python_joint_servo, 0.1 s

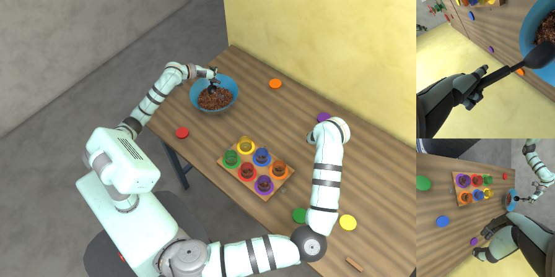R joints 82 54 -41 77 120 -104 -50, 617 -214 328, 61 -20 -77, -23 88 -41, 26, tips 13 20 104, 17 59 105, 4 59 105. L joints 33 40 7 97 69 -64 -74, 639 362 246, 89 34 -32, -32 94 10, 0, tips 55 -80 66, 19 -34 51, 4 -35 46. Torso joints 266. Base. Camera 58 -500 1292, 26 49 -83, 76 -63 -13
right.servo_j([1.435, 0.936, -0.710, 1.339, 2.091, -1.819, -0.881])
right.gripper.move(0.026)
right.move_thumb(0.013, 0.020, 0.104)
right.move_index(0.017, 0.059, 0.105)
right.move_middle(0.004, 0.059, 0.105)
left.servo_j([0.580, 0.701, 0.116, 1.694, 1.208, -1.116, -1.297])
left.gripper.move(0.000)
left.move_thumb(0.055, -0.080, 0.066)
left.move_index(0.019, -0.034, 0.051)
left.move_middle(0.004, -0.035, 0.046)
torso.move(0.266)
base.move(0.000, 0.000, 0.000)

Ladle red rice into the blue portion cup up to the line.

right.move_thumb(0.012, 0.020, 0.105)
left.servo_j([0.589, 0.747, 0.188, 1.558, 1.234, -1.083, -1.327])
left.move_thumb(0.054, -0.080, 0.067)
left.move_index(0.020, -0.036, 0.048)
left.move_middle(0.004, -0.039, 0.044)
